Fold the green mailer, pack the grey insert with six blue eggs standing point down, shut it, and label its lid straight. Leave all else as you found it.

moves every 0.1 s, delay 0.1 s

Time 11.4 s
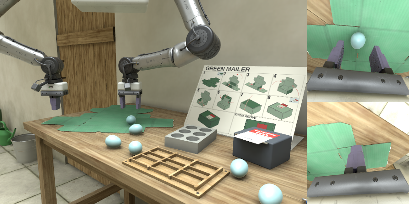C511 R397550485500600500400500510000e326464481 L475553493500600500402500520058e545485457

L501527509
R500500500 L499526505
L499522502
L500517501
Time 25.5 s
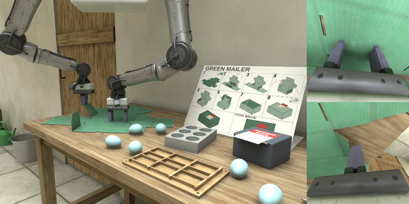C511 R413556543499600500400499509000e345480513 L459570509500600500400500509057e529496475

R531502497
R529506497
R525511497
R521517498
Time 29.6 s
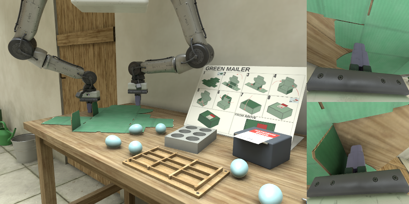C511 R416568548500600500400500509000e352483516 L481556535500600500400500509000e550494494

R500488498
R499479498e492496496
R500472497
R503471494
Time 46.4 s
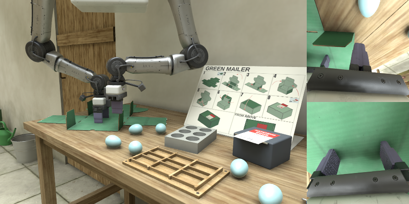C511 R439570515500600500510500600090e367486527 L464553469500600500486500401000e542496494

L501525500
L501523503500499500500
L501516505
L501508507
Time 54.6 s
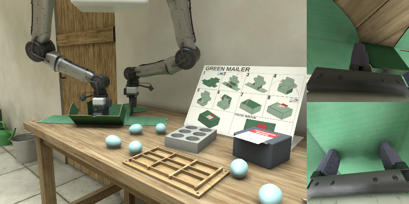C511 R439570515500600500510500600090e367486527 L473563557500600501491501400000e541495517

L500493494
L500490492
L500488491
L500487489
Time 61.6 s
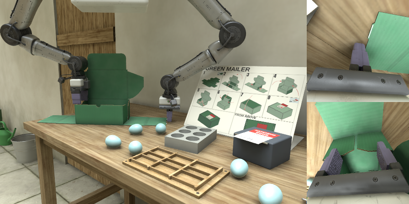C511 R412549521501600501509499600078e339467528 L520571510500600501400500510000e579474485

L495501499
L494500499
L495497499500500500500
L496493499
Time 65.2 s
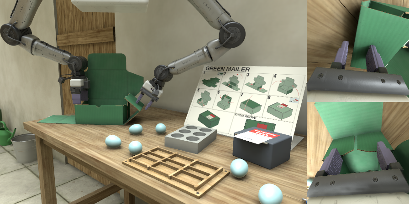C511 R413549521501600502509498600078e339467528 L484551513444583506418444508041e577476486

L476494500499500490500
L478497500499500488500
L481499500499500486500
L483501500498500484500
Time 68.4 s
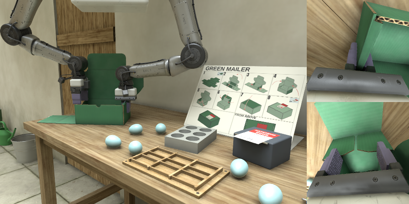C511 R413549521501600501509499600077e339467528 L468560514500600501400500509009e543495486

L501515498
L501515499
L501514499
L501515499
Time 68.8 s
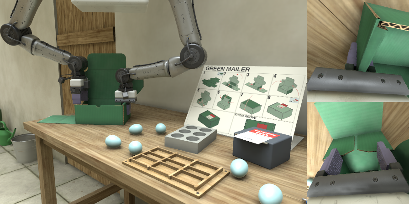C511 R413549521501600501509499600077e339467528 L468563514500600500400500509009e542495487

L501515499
L501513499500500500506
L501513499
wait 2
R497502496501499501460 L501513499501500500492
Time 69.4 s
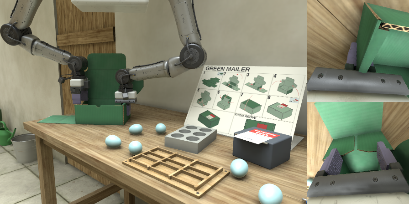C511 R413549521501600501509499600077e339467528 L468564514500600500400500509009e542495487

R493498497501497501460 L501512499
R482494498500487500460 L501511499
R469492501499474500460 L501510499
R456498502499460500460 L500508499
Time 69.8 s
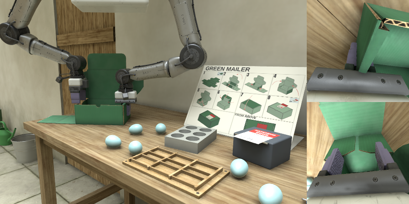C511 R407547520500600501495499600062e333463523 L468564514500600500400500509009e542496487

R446507504499450500460 L500507500501500500504
R440516504499446500460
R438522505500445500460 L500506500
R441528505501448500500
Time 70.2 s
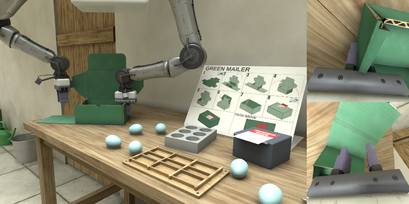C511 R384552522500600499428500570026e320454508 L468564514501600500400501509009e542496487

R447533505501453500500
R461535504500465500500
R474532502500478500500
R488524501500489500500
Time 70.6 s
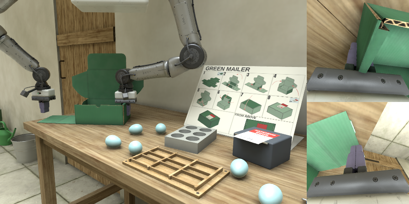C511 R363567524500600500401500512000e320455503 L468564514501600500400501509009e542496487

R497515500
R503507501
R504502500
R505501499
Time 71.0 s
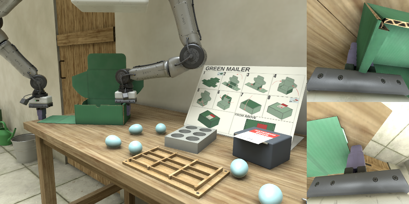C511 R363571524500600500400500509000e322457503 L468564514501600500400501509009e542495487

R506500499
R505496500
R503491500
R504487500
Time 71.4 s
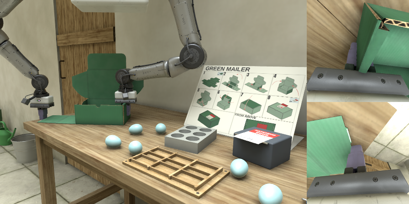C511 R364570524500600500400500509000e321457503 L468564514501600500400501509009e542495487

R505485500
R507484500
R508484500
R510485499
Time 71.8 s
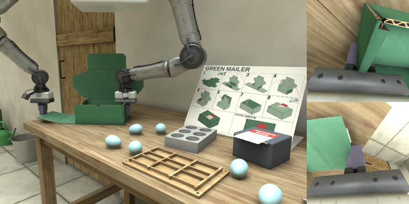C511 R365563524499600500400499509000e319453502 L468564514501600500400501509009e542495487

R511486499
R513486499
R514487499
R515489499
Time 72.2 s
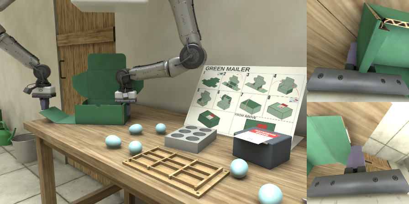C511 R369557524499600500400499509000e318451502 L468564514501600500400501509009e542495487

R516490499
R517491499
R518493499500500498540
R517498499500500494540
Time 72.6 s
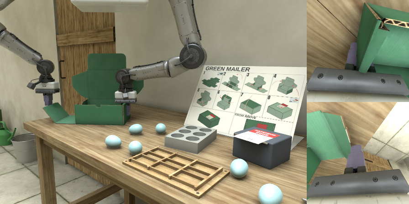C511 R374552523499600500400499509000e318451502 L468564514501600500400501509009e542495487

R514504499499500489540
R509508498498500482540
R506510498498500476540
R504512499498500477535
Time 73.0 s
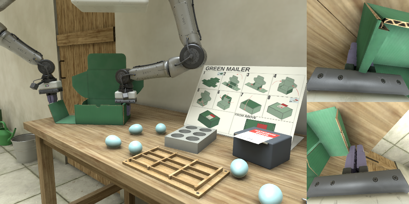C511 R379554522520598497402520509012e317450503 L468564514501600500400501509009e542496487

R503513501499500481500
R504517501
R503518501
R503515500500500501500
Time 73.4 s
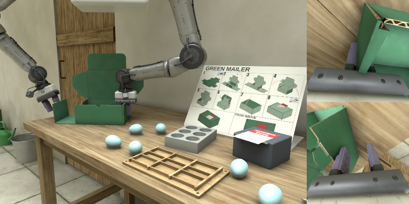C511 R380560522541591496409541509042e319452507 L468564514501600500400501509009e542495487

R504511500
R507501500500500498500
R510492499499500494500
R513485499499500491500e497493505
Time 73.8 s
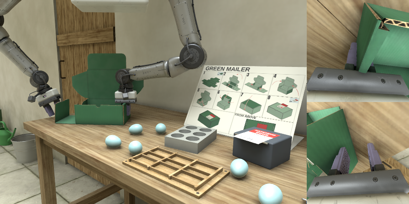C511 R383563522543590496410543509042e320453509 L468564514501600500400501509009e542495487

R517482499499500490500e497493505
R520482498499500491500e498495506
R524483498499500493500e500498504
R525485498500500496500
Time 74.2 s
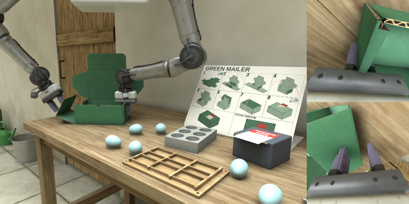C511 R390555522554584495417555508042e319450511 L468564514501600500400501509009e542496487

R526487497
R526490497500500503500
R525492497500500506500
R523495497501500510500
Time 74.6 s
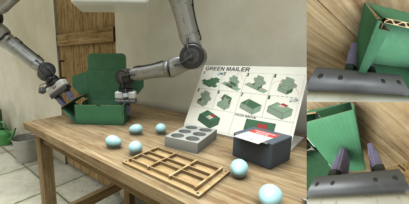C511 R402550521554584495416554508042e321455505 L468564514501600500400501509009e542495487

R520497498501500513500
R518499498501500515500
R516502499501500516500
R515505499501500515500
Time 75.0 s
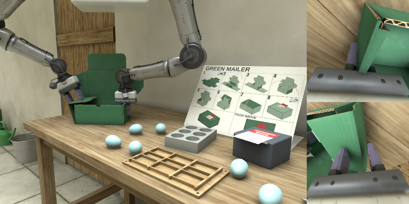C511 R410548520537593496408537509042e327464503 L468564514501600500400501509009e542495487

R515507499502500515500
R512510499502500515500
R509512499501500514494
R504515500501500514500
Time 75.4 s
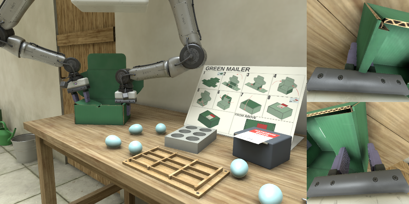C511 R417551519517599499402517509042e336474505 L468564514501600500400501509009e542495487

R500517500501500514483
R497517500501500514500
R497516500501500513490
R496514500501500512490
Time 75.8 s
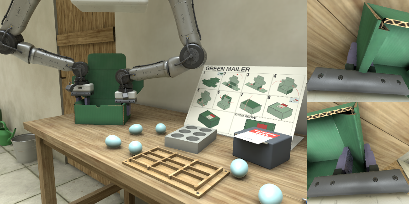C511 R415557519493600501401493509026e344480507 L468564514501600500400501509009e542495487

R495514500501500510490
R496513500500500504490
R497511499500500498490
R498510499499500493490
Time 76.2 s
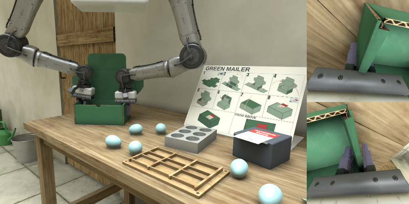C511 R413559520488599501401487509018e345481507 L468564514501600500400501509009e542495487

R499508499499500491491
R499507499499500492492
R498506499499500495500
R498505499
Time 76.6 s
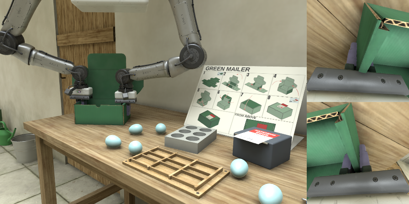C511 R414560520500600500400500509010e341478506 L468564514501600500400501509009e542495487

hold
R498505499500500501497
R498505499500500500497
R498505499500500500497
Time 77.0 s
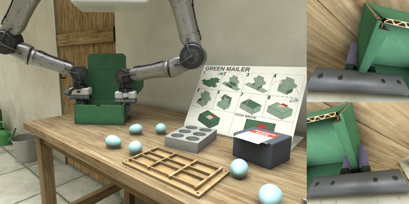C511 R414560520500600500400500509009e341478506 L468564514501600500400501509009e542495487

R498505499500500500504
hold
hold
hold
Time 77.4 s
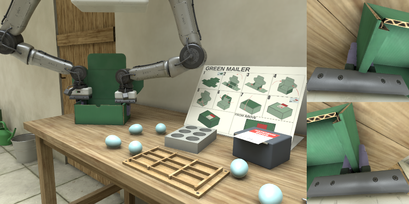C511 R414560520500600500400500509009e341478506 L468564514501600500400501509009e542495487

R498506499500500500506
R498508499
R498511499500500500506
R498513499
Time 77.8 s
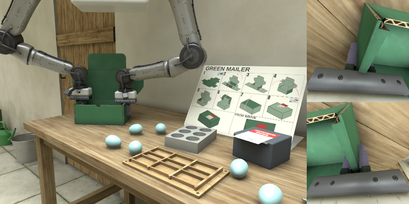C511 R414561520500600500400500509009e342479506 L468564514501600500400501509009e542495487

R498513499
R498513499
R498514499
R499515499
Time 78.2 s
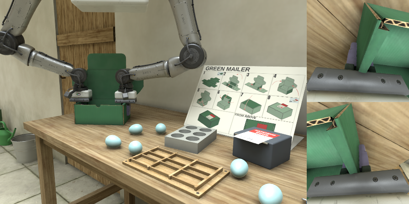C511 R414563520500600500400500509009e343479506 L468564514501600500400501509009e542495487

R499514499499500500506
hold
hold
hold
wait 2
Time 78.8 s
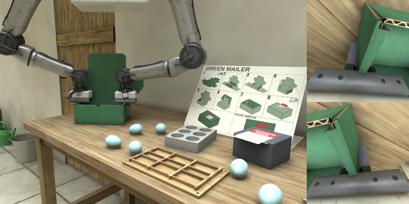C511 R414564520500600500400500509010e343479506 L468564514501600500400501509009e542495487

hold
R498512499500500500514 L501506500501500500515
R498511499 L501505500
R498508499 L501503500
R498504499500500500500 L501500500
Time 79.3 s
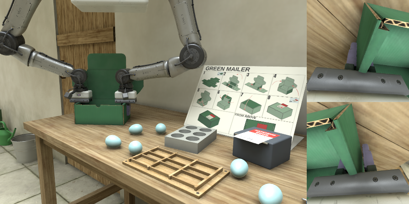C511 R414564520500600500400500509024e343479506 L468564514501600500400501509010e542495487

R498497500 L501493500
R498488500 L500484500
R499475500 L499471499
R499465499 L502462499500501501521
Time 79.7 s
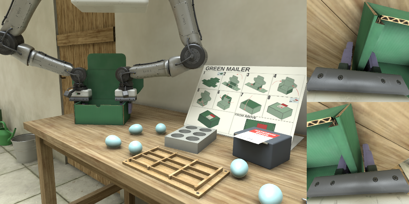C511 R413560520500600500400500509024e340477506 L468558514501600500400501509024e544495486

R496462497500499500500 L512463498
R492464494500497500500 L524470496500501500500
R483472487500494500500 L540482492500503499500
R475481480500491500500 L553492487500504500500
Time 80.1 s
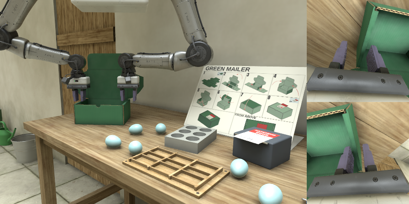C511 R411544518500600500400500506024e333471504 L475543513500600501401500511045e554490484

R470486475500490500500 L557499478500504500500
R469488474499489500500 L556503470500504500500e550462479
R468489475499489500500 L552506462500505500500
R471490477500490500500 L551507458500505500500
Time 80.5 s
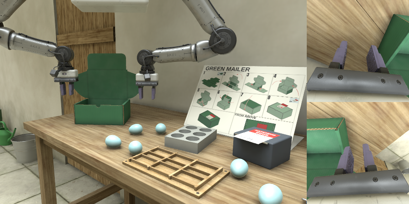C511 R398537508500600500400500490024e321459494 L499543502500600500402500518045e577474475

R479492482500492500500 L550508457500505500500
R486495489500495500500 L550508456500505500500
R493498495500497500500 L549507458500505499500
L546506461500504499500
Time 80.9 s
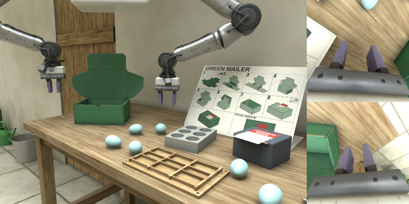C511 R389534501500600500402500480024e317451490 L521546483500600500403500525045e591455471

L534505470500503500500
L522504480500502500500
L510502491
hold
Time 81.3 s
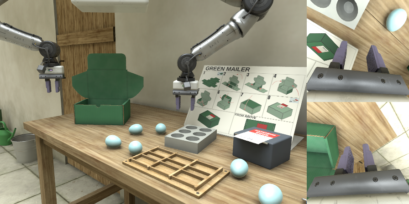C511 R389534501500600500402500479024e317451490 L534548471500600501404500529045e595448470

hold
hold
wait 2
L499501500
hold
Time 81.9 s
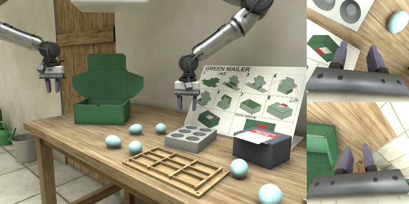C511 R389534501500600500402500479024e317451490 L534548471500600500404500529045e595448470

hold
hold
B500500499
B503503490
B507507474
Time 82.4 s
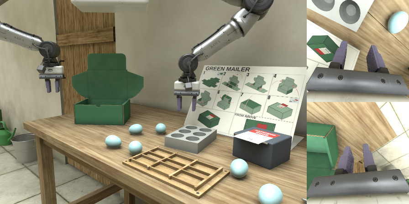C511 R389534501500600500402500480024e317451491 L534548470500600501405500530045e595448468

L501500499 B511511456
B515514444
B516517438
B514518438
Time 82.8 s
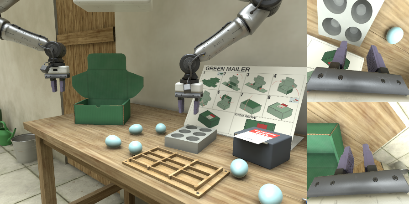C511 R395534506500600500400500496024e323451508 L533548453500600500411500545045e594448441

B512516444
B509512457
B505507474
hold
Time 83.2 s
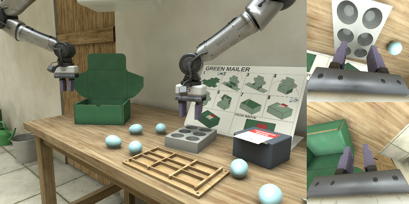C511 R403534510500600500400500509024e330451522 L532548439501600500417500556045e590448420

hold
hold
hold
hold
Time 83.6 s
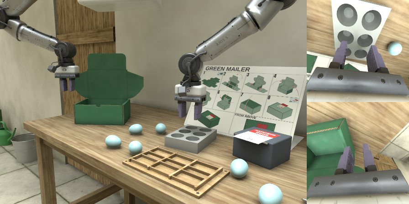C511 R402534510500600500400500509024e330451522 L532548439501600500417500556045e590448420

hold
L501504501
L502510502
L504517503
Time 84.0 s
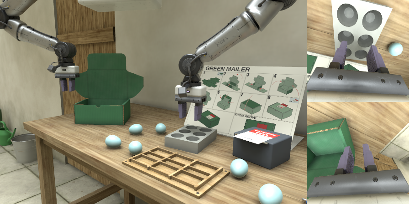C511 R402534510500600500400500509024e330451522 L532550440501600500417500556045e589449420

L505522503
L504523503
L503520502
L502516501
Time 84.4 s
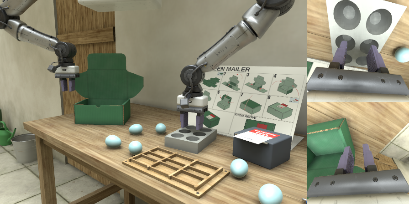C511 R402534511500600500400500509024e330451522 L534560441501600500417500556045e587454421

L501513500
L500510500
L500506500
L500502500
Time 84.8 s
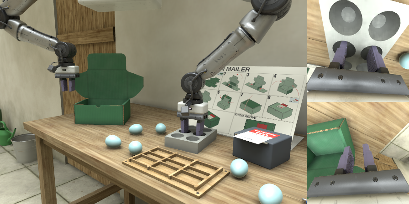C511 R402534510500600500400500509024e330451522 L534564441501600500417500556045e585457421

hold
L500500500500500501485
hold
hold
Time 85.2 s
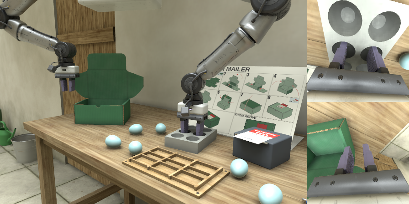C511 R402534510500600500400500509024e330451522 L535564441500600500417500556045e585457421

hold
hold
hold
hold
hold
L500500500500500500506
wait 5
L500494500
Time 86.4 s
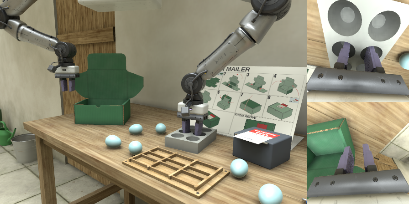C511 R402534510500600500400500509024e330451522 L535564441500600500417500556034e585457421

L500485500
L500473500
L500464500
L498461504500496500500
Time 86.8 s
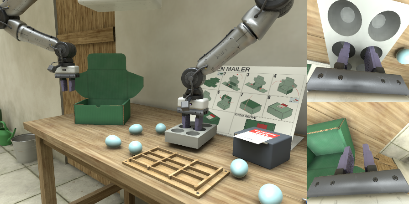C511 R402534510500600500400500509024e330451522 L534553441500600500417500556034e590450421

L494465512500490500500
L488475526500478500500
L482485538500467500500
L478491546500461500500
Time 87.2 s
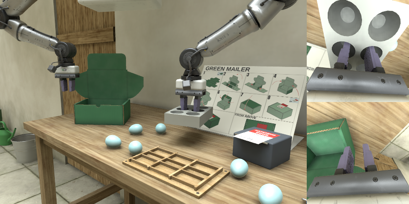C511 R402534510500600500400500509024e330451522 L530542451500600500404500528034e594450427

L476493549500458500500
L476494550500456500500e489535528
L476494551500456500500
L476494550500456500500
